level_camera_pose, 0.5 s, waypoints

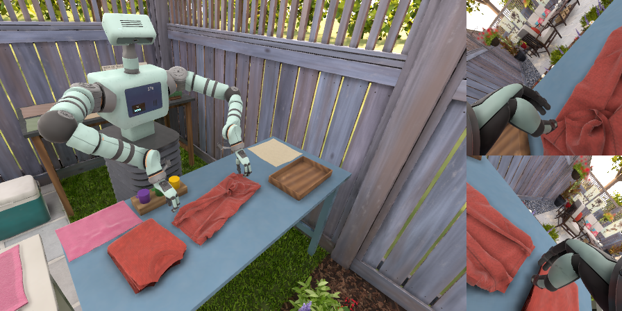R -209 652 655, 0 100 0, 74 0 -67, 19, tips 13 24 105, 18 55 105, 3 55 105. L 72 652 884, 1 100 0, -68 0 73, 20, tips 13 -23 104, 18 -55 105, 3 -55 105. Base. Camera 775, 2 53 85, 100 -4 0
R448663414500600500574500433019t500500500i500500500m500500500 L518663471501600500432500573020t500500500i500500500m500500500 B500500500

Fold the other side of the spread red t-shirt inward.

L513669471500600500430500571023t500501500i500498500m500498500
